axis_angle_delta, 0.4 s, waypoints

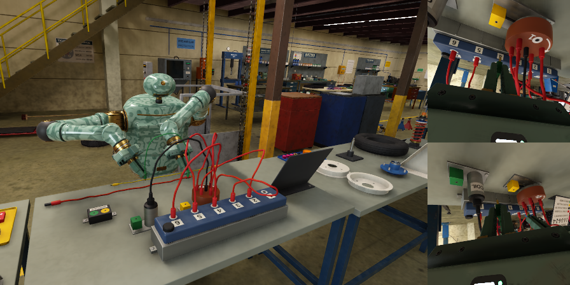R 540 -208 171, 56 44 -71, -63 78 -1, 10. L 600 -40 177, 69 11 -71, -17 99 0, 9. Base. Camera 1491 -454 627, -81 49 -31, 50 86 6

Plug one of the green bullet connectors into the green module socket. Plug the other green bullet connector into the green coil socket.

right position: 0.0 0.0 0.0; gripper: 0.0
left position: 0.0 0.0 0.0; gripper: 0.0
base: -0.3 -1.1 0.0
